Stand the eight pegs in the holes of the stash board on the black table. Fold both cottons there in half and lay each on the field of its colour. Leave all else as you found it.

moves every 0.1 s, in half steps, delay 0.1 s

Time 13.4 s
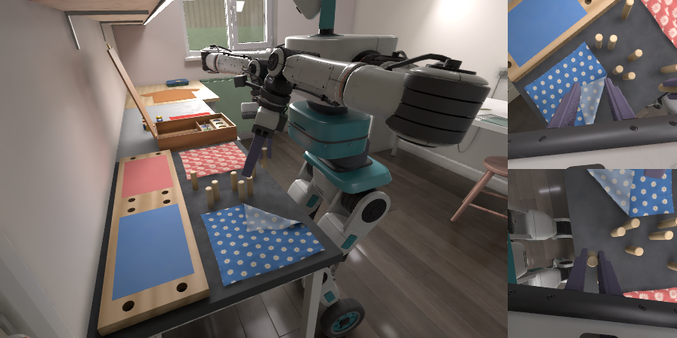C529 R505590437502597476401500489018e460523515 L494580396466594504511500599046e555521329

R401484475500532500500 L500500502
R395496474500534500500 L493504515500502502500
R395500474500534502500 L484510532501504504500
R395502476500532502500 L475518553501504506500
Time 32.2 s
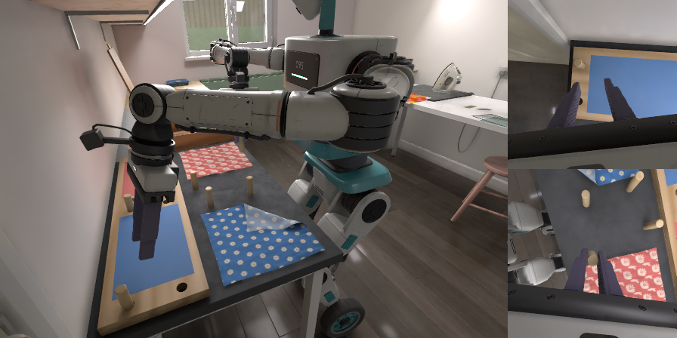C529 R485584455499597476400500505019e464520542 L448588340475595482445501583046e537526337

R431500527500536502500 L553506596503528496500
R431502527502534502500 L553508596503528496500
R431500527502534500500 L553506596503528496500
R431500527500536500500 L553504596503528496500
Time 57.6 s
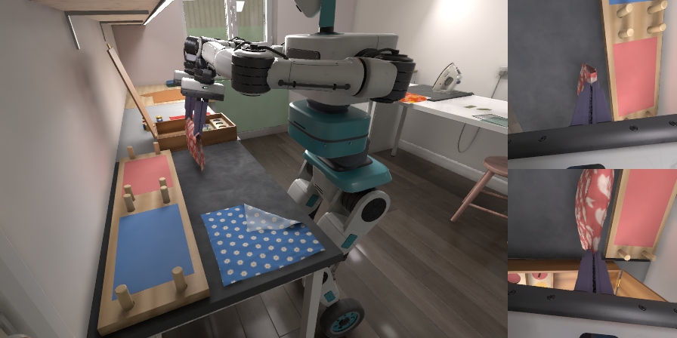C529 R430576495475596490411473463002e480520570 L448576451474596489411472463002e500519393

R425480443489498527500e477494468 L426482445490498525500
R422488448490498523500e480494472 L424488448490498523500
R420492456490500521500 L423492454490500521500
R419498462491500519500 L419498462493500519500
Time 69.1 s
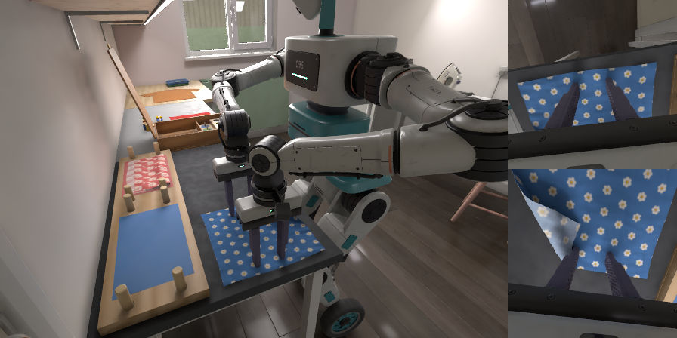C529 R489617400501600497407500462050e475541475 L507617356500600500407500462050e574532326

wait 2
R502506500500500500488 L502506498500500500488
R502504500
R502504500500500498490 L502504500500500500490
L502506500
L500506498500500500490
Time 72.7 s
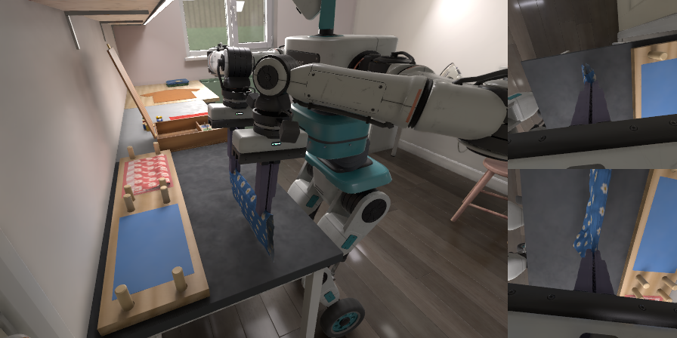C529 R485581400490599495408489463002e473522475 L503581356489599496408488463002e577525326

R465468500496500511500 L467468501496498510500
R476480500499500508500e499478508 L475480502497500508500e490488500
R486490500 L488490500497500506500
R496498499500500502500
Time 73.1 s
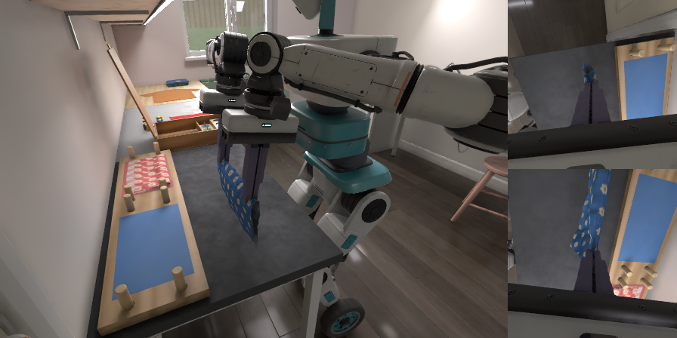C529 R478574400483598493409481462002e472516477 L496574356483598493409482462002e573522326

L500502500
R500500500
hold
hold
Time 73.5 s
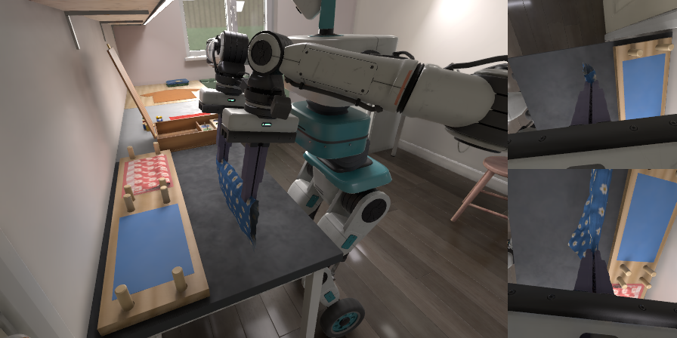C529 R478574400482598493409481462002e472516477 L496574356482598492409481462002e573522326

hold
hold
hold
hold
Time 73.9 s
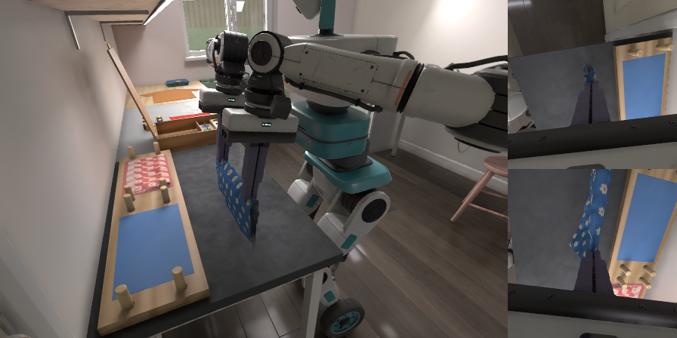C529 R478574400482598493409481462002e472516478 L496574356483598493409481462002e573522326

hold
hold
hold
hold
R488500500497500504500 L486498498499500506500
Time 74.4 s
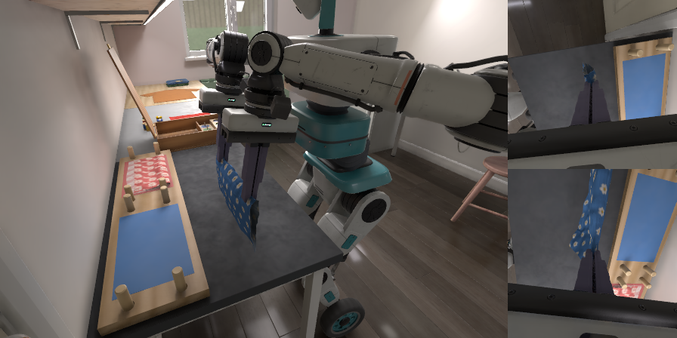C529 R478574400482598493409481462002e472516477 L496574356483598493409481462002e573522326

R470498499496500510500 L470498497496500511500
R452496496493500517500 L452498498493500515500
R436496493490500521500 L436496495490500521500
R422496493490500525500 L422494491489500527500
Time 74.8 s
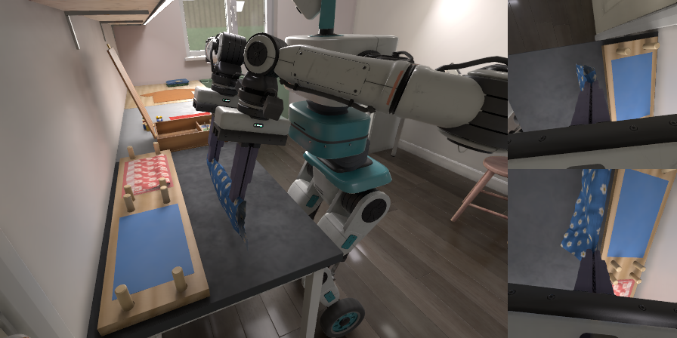C529 R470574399473596489412471463002e471515479 L488574356474596489412472463002e571522326

R415496489487500528500 L415494489487500530500
R411496485487500528500 L411496485487500530500
R414500481489500529500e496498510 L412500481489500529500e475504504
R417502476489500527500e500500502 L417502476489500527500e477504502
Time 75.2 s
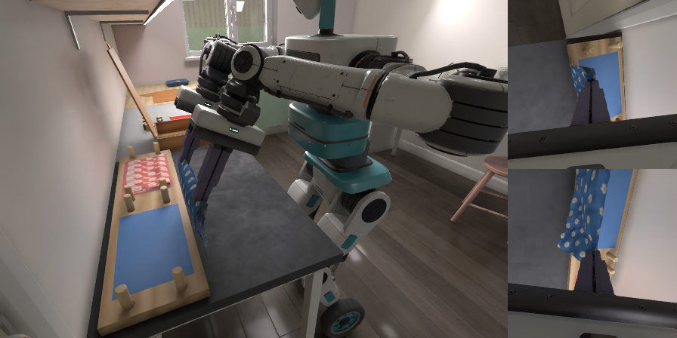C529 R451573397454587481420450467002e469515483 L469573353455587481420451466002e564523327

R420502470490500525500 L420502470489500527500
R422506468490500523500 L420506468490500525500
R423508467490500523500 L421506466490500525500
R423506467490500523500 L423506467490500525500
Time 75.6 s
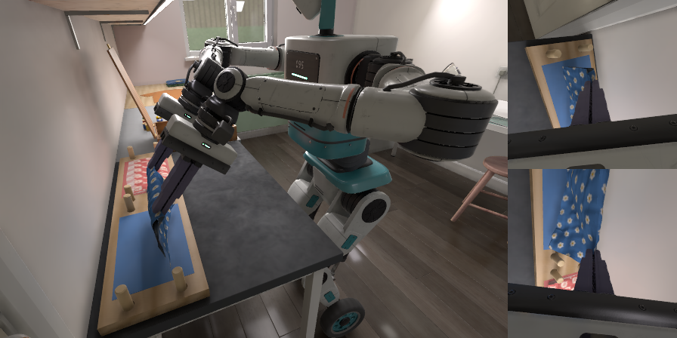C529 R433574390439575475431434471002e469517482 L451574347440575474430434471002e559525328

R424506467490498523500 L423506467490500523500
R423508467490498523500e510522479 L423506465490500523500
R423510467488500522500e514522476 L423506467490500523500
R428506468488500522500 L426506467490500523500e470516511
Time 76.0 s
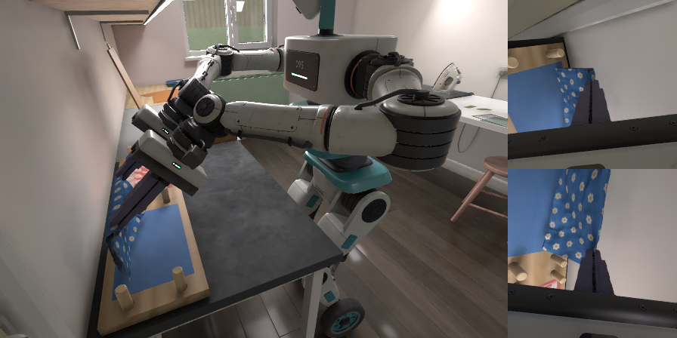C529 R415575383428562470443422476002e471522478 L434575340428562469443422476002e552530330

R436508471491500519500 L434508470492500521500
R455518480494500513500 L453516480493500515500
R476532488497500508500 L476532488496500510500
R491540494 L491538492
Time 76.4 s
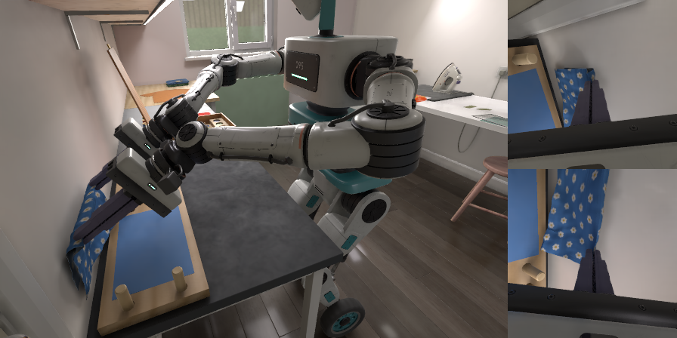C529 R403579378421551467453414480002e475528472 L421579335421551466453414480002e545534333

R502540498 L500538498
R515532507501500496500 L515530507501500494500
R530520513504500490500 L530520513504500489500
R540508517506500487500 L540508517506500487500
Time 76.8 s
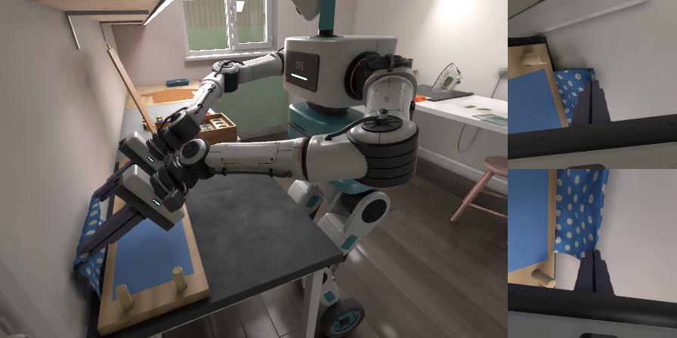C529 R405586378422552467452415480002e476533471 L423586335422553467451415480002e545538333

R544502518507500485500 L544504518507500485500
R543502520507500483500 L544504518507500483500
R543508520507500483500 L543508520507500483500
R544514518506500487500 L543514520506500487500
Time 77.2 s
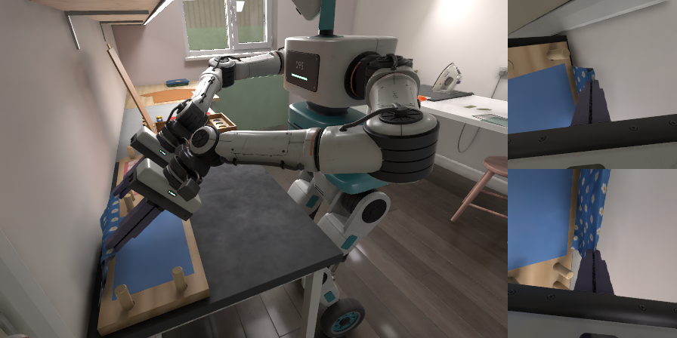C529 R414587383428563470442422476002e473530475 L432588339428563470442422476002e549535331

R542520517504500489500 L542520517504500489500
R540526517504500490500e492494509 L540528517504500490500
R538530517503500492500e497500506 L538530517503500492500e519498493
R536530516 L538530515
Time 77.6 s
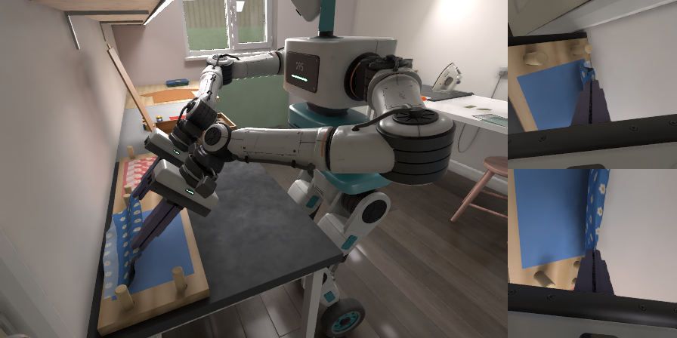C529 R424592386434569472436428473002e471529478 L442593343434569472436428473002e553535330

R536534516 L536530516
R536536514502500498500 L536536514500500498500
R536532514 L536534514
R536532514 L536534516
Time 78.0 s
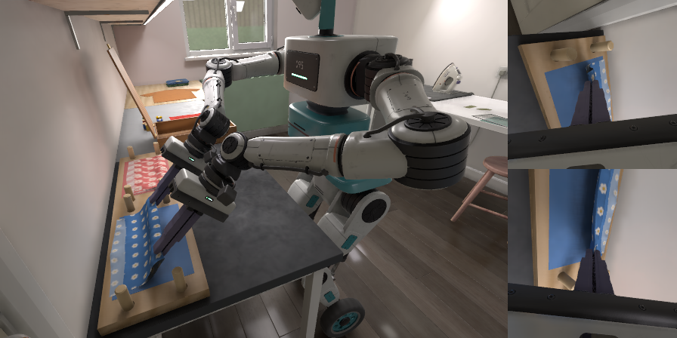C529 R432600390435571473435429472002e470532480 L450600346435571473435429473002e557536329

R534532516 L534532516
R530528513 L530528513
R523522510 L525522510
R513512506 L513512506
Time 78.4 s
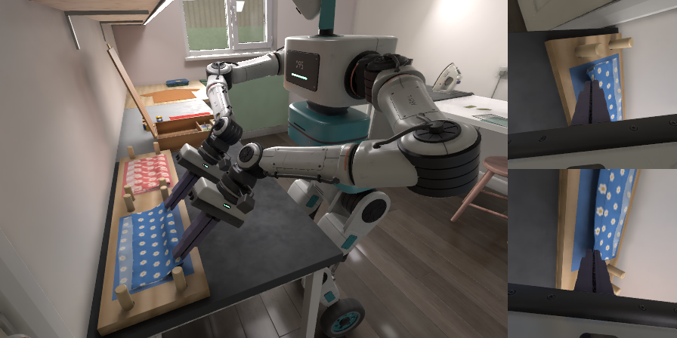C529 R439606393435571472435429472002e470535481 L457606349435570472435429473002e562539328

hold
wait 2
R500500498500500500514 L500500500500500500514
hold
L500500500
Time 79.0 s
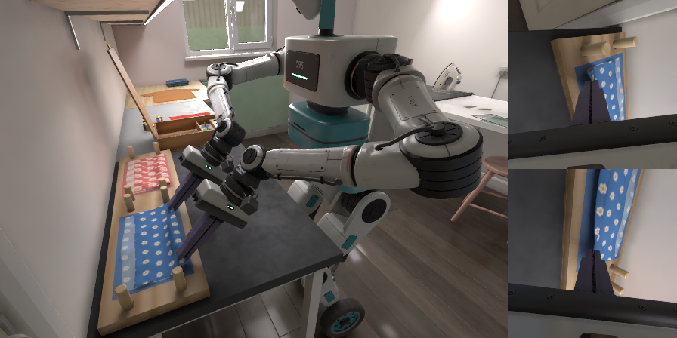C529 R440607393435571473435429472002e470536482 L458607350435571472435429473002e562539328

hold
hold
hold
R502498502 L502498500
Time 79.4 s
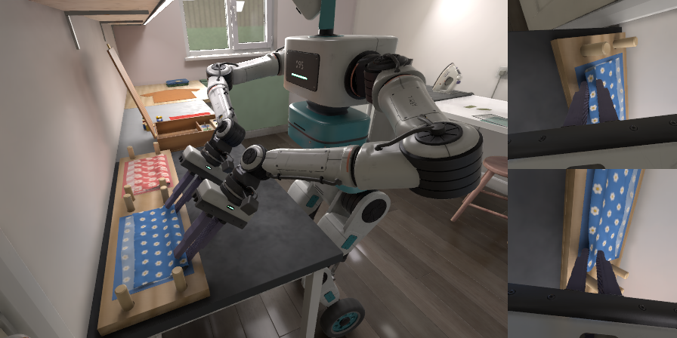C529 R440607393435571473435429472016e470536481 L458607350435571472435429473016e562539328

R513490506e498488502 L511490506
R523480510e495480505 L523480510
R532474514 L534474512e525486494
R538470517 L540470517e527482495
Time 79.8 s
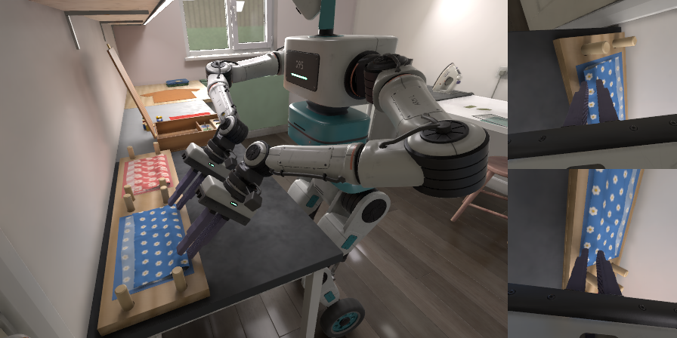C529 R443605394435571472435429472016e469534482 L461605351435571472435429473016e564538328

R543464520501500496500 L543466520503500496500
R549462523503500492540 L549464523503500492540
R560458529506502487540 L560458527507500485540
R567454536510502479540 L568452530510500479540
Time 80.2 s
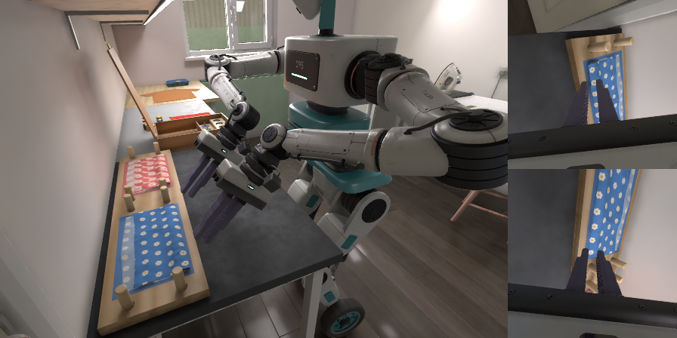C529 R452597399437573473433431472016e468529484 L471597355436573474433431472016e571534327

R556458538513500474540 L560456529510500475540
R541466535513500474537 L547468524511500473531
R528478525510500479500 L531478518508500477500
R517486517507500485500 L518486511507500485500
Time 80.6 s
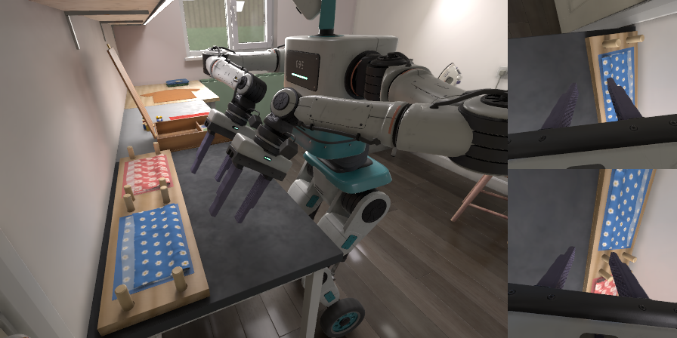C529 R465588406451584479422446467070e466524488 L484588361450584480422446468056e575529326

R509494508 L509494506503498492500
L502498500501498496500
R500500500
hold
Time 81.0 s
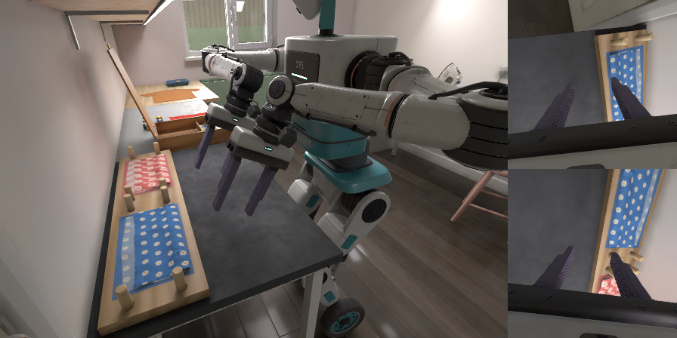C529 R467586409456588482419453466070e466523489 L487586363457588482419453466070e573528326

hold
hold
hold
hold
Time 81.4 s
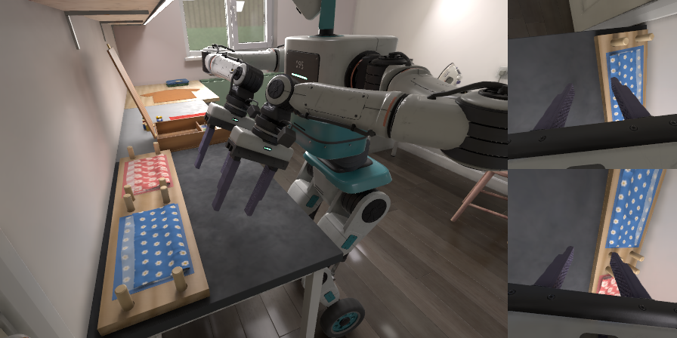C529 R467586409456588482419453466070e466523489 L487586363457588482419453466070e573528326

hold
hold
hold
hold
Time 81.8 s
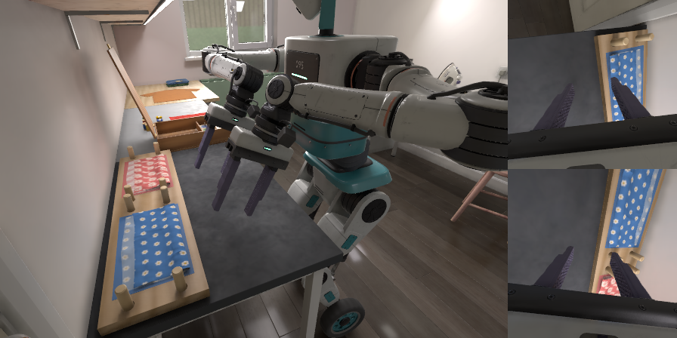C529 R467586409456588482419453466070e466523489 L487586363457588482419453466070e573528326

done
